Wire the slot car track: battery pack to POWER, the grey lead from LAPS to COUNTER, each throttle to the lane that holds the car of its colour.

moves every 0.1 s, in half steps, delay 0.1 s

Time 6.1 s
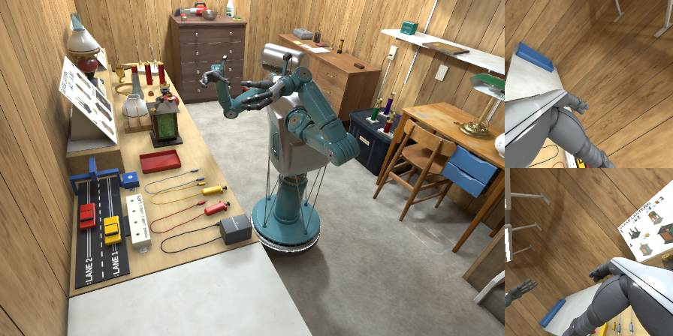C536 R467631587552503415415490448096t515488623i521606624m504606625e480700665 L499594475400507494493486599096t515512623i521394624m504394625e584634464

hold
Rm500498500
Ri498500500m500481499
Ri496500500m500456485
Ri495500500m501444462
Rm502457456
Ri498500500m502480467
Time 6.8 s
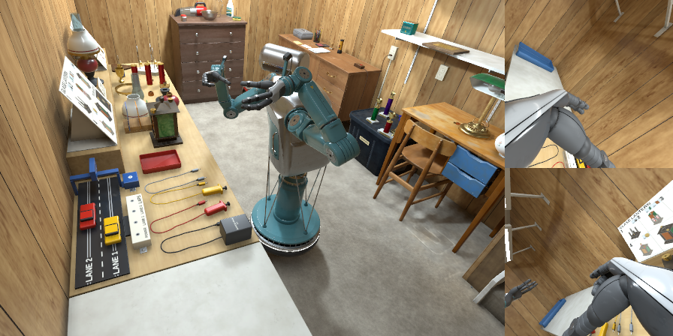C536 R467631587552503415415490448074t515488623i517605624m505549593e480700665 L499594475400507494493486599096t515512623i521394624m504394625e584634464

Rm501495486
Rm501498493
Rm500500495
R500496500e501494507 L502496501
R502486501e503478520 L504486500e506486501
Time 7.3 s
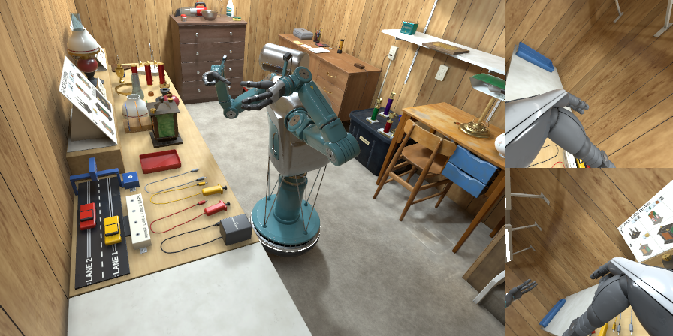C536 R467631587552503415415490448072t515488623i516605624m506543575e480699666 L499594475400507494493486599096t515512623i521394624m504394625e584634464

R504472500e506460526 L504472500e511470504
R504460500499500502500e510448526 L504460500499500502500e518454505
R502450501e510438524 L503450502e522442510
R502444501e507434520 L502444501e524436511
R502446501e507436516 L500448500e519436511
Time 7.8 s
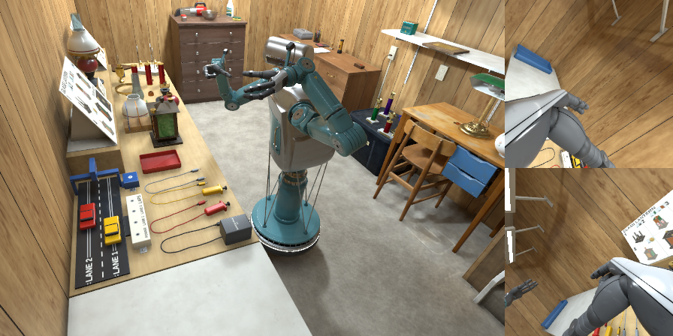C536 R468620587552503415416489448072t515488623i516605624m506544574e482686672 L500583475400506493493487599096t515512623i521394624m504394625e589621466

R500454500e511444513 L500454500e517444507
R500458500e512448511 L500458500e515448506
R500462500e513452510 L500460500e513450505
R500460500e511450509 L500460500e513450505
R497458501e509450508 L500458500e513448505
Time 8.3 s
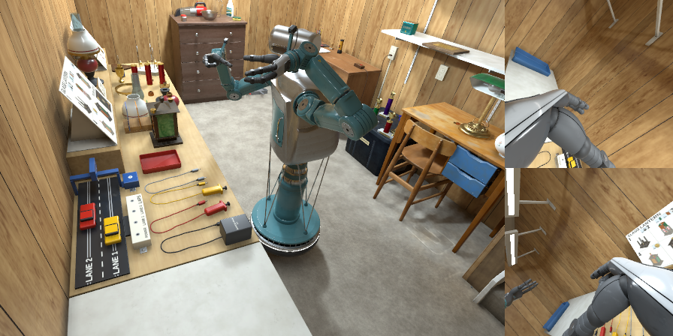C536 R468608587552503415416489448072t515488623i516605624m506544574e485672675 L500571475400506494493487599096t515512623i521394624m504394625e593607468

R497462501e512452507 L500460500e511450504
R498460499e512450507 L500460500e511450504
R500458500e509448508 L498458499e510446506
R500458500e509448508 L498458499e510448506
R498462499e509450508 L497460501e507450504
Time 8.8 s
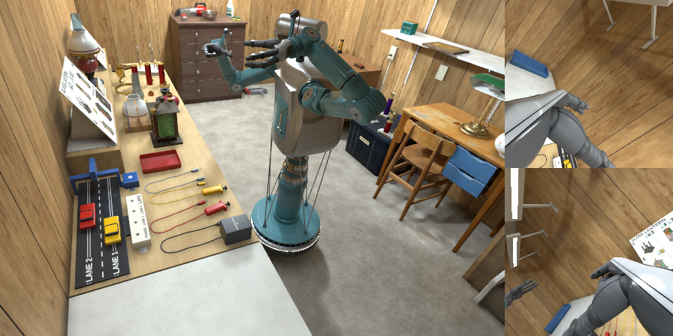C536 R468597587552503415416489448072t515488623i516605624m506544574e488658677 L500560475400506494493487599096t515512623i521394624m504394625e596593469

R498462499e509450508 L497460501e507450504
R497466501501500498500e511452509 L498466499501500498500e506454501
R497476501e513460510 L497478498e504464497
R498490499e508478509 L497490498e499482497
R497498498
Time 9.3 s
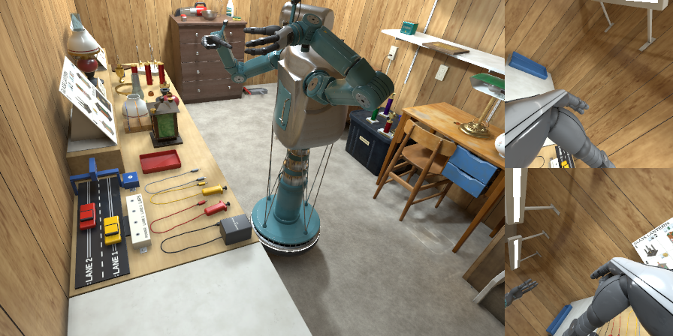C536 R467590587553503415416490448072t515488623i516605624m506544574e490648679 L499553475400507494493486599096t515512623i521394624m504394625e597583470

hold
hold
R502498501
hold
B501501502
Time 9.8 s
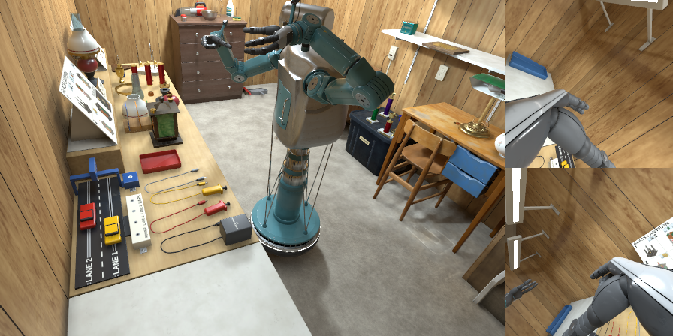C536 R467590587552503415415490448072t515488623i516605624m506544574e490648679 L499553475400507494493486599096t515512623i521394624m504394625e597583470

B505505509
B511511520
B517518533
B522525544
B527531554
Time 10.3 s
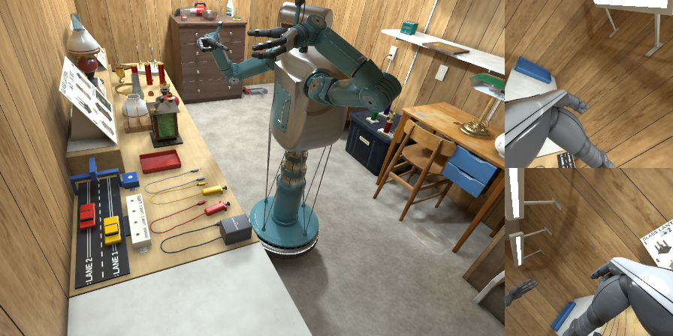C536 R463590568560503420421490440072t515488623i516605624m506544574e478648662 L506553460401507484483486598096t515512623i521394624m504394625e604583463

B531535562
B534539568
B536542573
B537543576
B538543577
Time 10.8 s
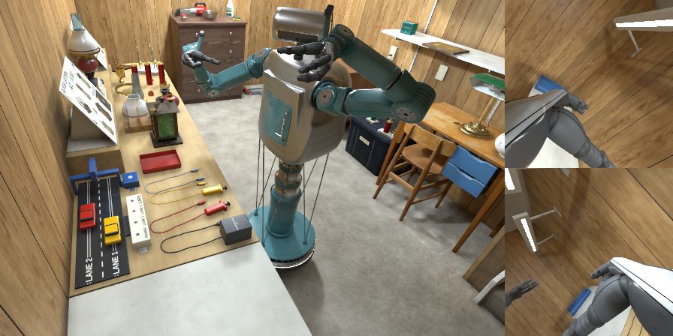C536 R463590513579503439439490421072t515488623i516605624m506544574e453648608 L533553420409507459459486590096t515512623i521394624m504394625e626583449

B537543575
B535542572
B533538567
B530534560
B526529551
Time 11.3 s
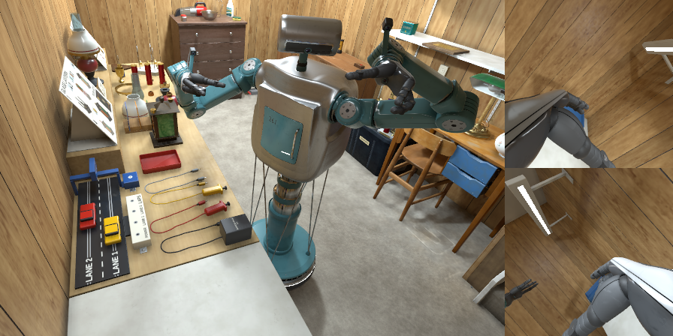C536 R478590460592503462462490408072t515488623i516605624m506544574e443648548 L570553388423507437437486576096t515512623i521394624m504394625e652583441

B521523541
B515516530
B509510519
hold
hold
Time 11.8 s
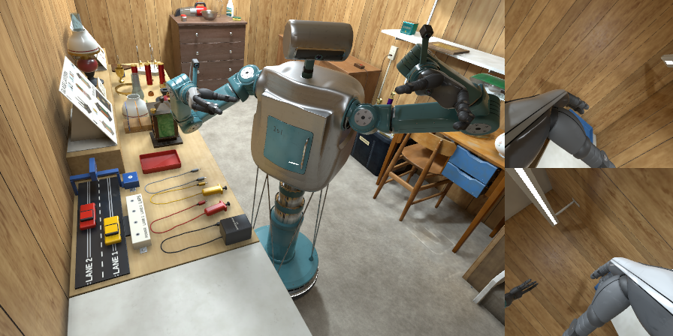C536 R487590441596503471472490405072t515488623i516605624m506544574e443648526 L586553378430507429429486569096t515512623i521394624m504394625e662583440

R497500501501500498500 B500500500
R494506490503498486500t500506501i499494501
R489512475508496470500t500511501i499489501
R478510469511494451500t500512501i500489501
R467504470512492438500t500511499i500488495
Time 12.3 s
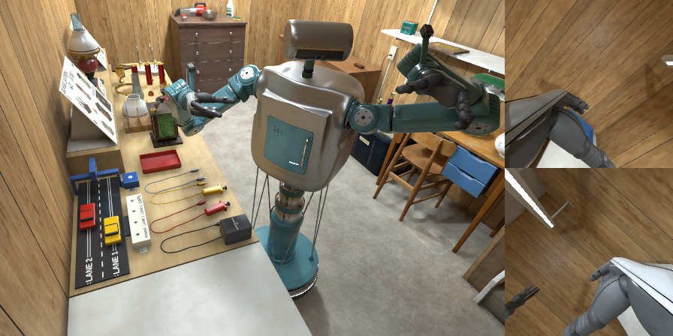C536 R484591438595485473473500404057t515497624i515595625m506544574e447652524 L585553379430507429429486569096t515512623i521394624m504394625e662583440

R459496468512492429500t500510494i500487488
R452490466512492426500t500512487i501486483
R443484470512494426500t500512484i501489487
R435484473510496425500t500510487i501490493
R427486475510496425500t501511493i501490498
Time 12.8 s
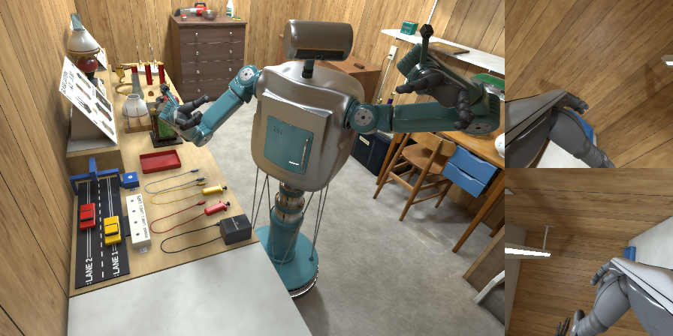C536 R470586430569432475488523404029t516515609i516575608m506544574e456660520 L585553379430507429429486569096t515512623i521394624m504394625e662583440

R422492475510496425500t501510498i500495500
R418498474510498425500t501505499i501495500
R414506474509500423500
R412516478511500424500
R412526478510500425500
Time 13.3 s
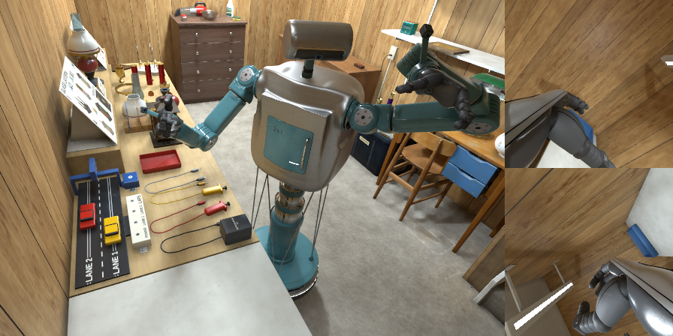C536 R446585423511406469510533406017t517523606i518567608m506543574e459663518 L585553379430507429429486569096t515512623i521394624m504394625e662583440

R413536479510500425500t500502500
R418544479511500424500
R420556483511500424500t501503500
R418570486511502424500t500499500i500499500
R428582485513502425500t500502499i500496499m500500499
